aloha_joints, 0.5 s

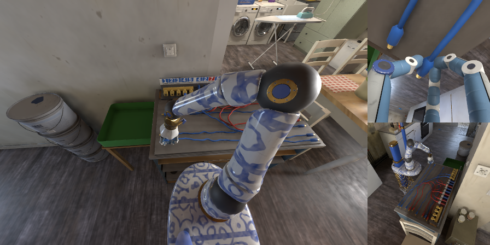R joints 39 24 79 131 -22 37 -134, 337 215 63, 0 22 -97, -99 -14 -4, 12, tips 0 -17 145, 12 8 142, 2 10 139. Torso joints 496. Base. Head -4 53. Camera 14 146 652, 60 -4 -80, -7 -100 0
[0.677, 0.418, 1.371, 2.295, -0.390, 0.648, -2.338, 0.08, 0.000, -0.017, 0.145, 0.012, 0.008, 0.142, 0.002, 0.010, 0.139, 0.496, 0.000, 0.000, 0.000, -0.070, 0.925]

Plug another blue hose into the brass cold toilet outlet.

[0.751, 0.280, 1.319, 2.161, -0.224, 0.721, -2.094, 0.29, 0.000, 0.023, 0.113, -0.026, -0.015, 0.102, 0.030, -0.017, 0.099, 0.496, 0.000, 0.000, 0.000, -0.070, 0.925]
